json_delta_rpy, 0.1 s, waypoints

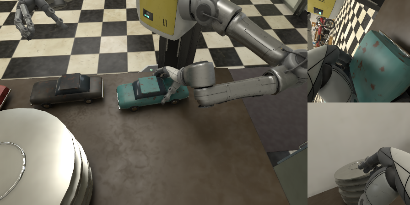R 592 -66 293, 6 87 -49, 93 13 33, 104, tips 9 -10 133, 25 112 135, 7 113 135, -11 113 131. L 389 246 39, 42 -32 -85, 61 79 0, 104, tips 9 12 132, 24 -111 135, 7 -106 135, -11 -105 131. Camera 806 535 655, -46 -36 -81, -64 77 2

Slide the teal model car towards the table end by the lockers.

{"right": {"position": {"x": 0.1, "y": -0.4, "z": -0.1}, "rotation": {"roll": 0.0, "pitch": -0.1, "yaw": 0.0}}, "left": {"position": {"x": 11.4, "y": 39.1, "z": -1.3}, "rotation": {"roll": -0.6, "pitch": 0.5, "yaw": 0.2}, "grip": 0.86, "thumb": {"thumb_x": -1.8, "thumb_y": -43.3, "thumb_z": 2.2}, "index": {"index_x": -0.8, "index_y": 23.9, "index_z": 3.8}, "middle": {"middle_x": -0.1, "middle_y": 16.8, "middle_z": -1.1}, "ring": {"ring_x": 0.0, "ring_y": 10.0, "ring_z": 1.0}}}
